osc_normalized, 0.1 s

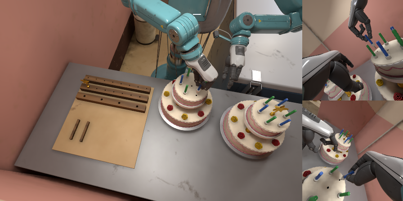R 575 101 288, 2 3 -100, 53 85 3, 0, tips 15 36 124, 17 55 126, 6 44 65. L 494 209 234, 47 -3 -88, -88 -14 -46, 38, tips 15 -11 124, 15 -83 126, 6 -44 74. Base. Camera 948 3 842, -44 -10 -89, -22 98 0

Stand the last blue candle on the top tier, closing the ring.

[0.001, -0.001, -0.010, 0.015, -0.003, 0.000, 1.00, 0.000, 0.000, 0.000, 0.000, 0.000, 0.000, 0.000, 0.000, 0.000, 0.000, 0.000, 0.000, 0.000, 0.000, 0.000, 0.21, 0.000, 0.000, 0.000, 0.000, 0.000, 0.000, 0.000, 0.000, 0.000, 0.000, 0.000, 0.000]
